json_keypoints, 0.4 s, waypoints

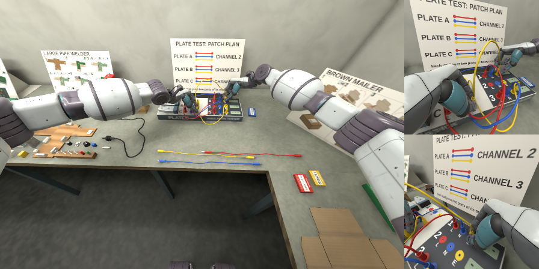R 933 -117 849, -21 49 -84, 94 35 -3, 0, tips 21 46 153, 24 71 155, 9 56 79. L 822 62 852, -4 -59 -81, -100 4 2, 0, tips 21 -44 153, 24 -70 155, 9 -56 77. Base. Camera 218 3 1354, 63 3 -77, 4 -100 0
{"right": {"points": [958.3, -176.8, 950.1, 923.2, -121.0, 849.3, 942.0, -114.0, 848.7], "thumb": [21.0, 46.2, 152.9], "index": [24.2, 71.0, 154.6], "middle": [8.9, 55.9, 78.6]}, "left": {"points": [826.6, 132.8, 948.8, 811.5, 62.9, 851.9, 831.5, 62.0, 851.5], "thumb": [20.6, -44.4, 152.6], "index": [24.3, -69.7, 154.6], "middle": [8.5, -56.3, 77.4]}, "base": [0.0, 0.0, 0.000]}

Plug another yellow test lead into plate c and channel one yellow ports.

{"right": {"points": [959.9, -177.3, 943.4, 924.1, -122.0, 842.6, 942.8, -115.1, 841.7], "thumb": [24.1, 70.0, 144.0], "index": [28.2, 47.5, 144.9], "middle": [8.9, 56.0, 78.7]}, "left": {"points": [827.7, 132.6, 938.3, 811.4, 63.1, 841.4, 831.3, 62.3, 840.7], "thumb": [23.6, -67.2, 144.6], "index": [28.0, -47.0, 145.4], "middle": [8.5, -56.2, 78.2]}}
